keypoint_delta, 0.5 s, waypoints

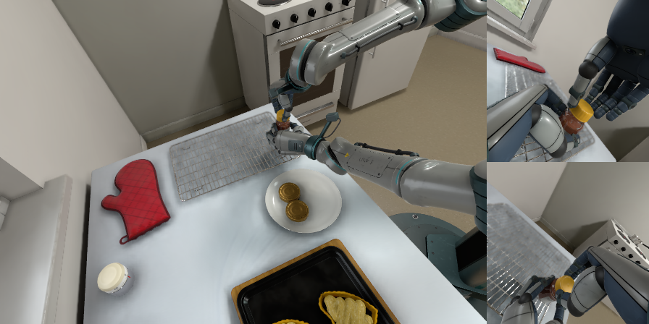R 41 449 563, -1 100 0, -41 0 91, 30, tips 17 26 121, 16 70 123, 3 72 123, -13 64 119, -27 66 108. L 39 498 569, -13 28 95, 99 6 12, 33, tips 12 -19 122, 16 -66 122, 3 -67 123, -14 -68 119, -28 -63 108. Camera 1352, -12 75 65, 99 15 0

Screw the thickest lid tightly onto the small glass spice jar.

R499499498503500498496500506t500496500i499504500m500503500r500504500l500504500 L500500499484499498514502502t507452477i503527491m502515494r500505499l500500500
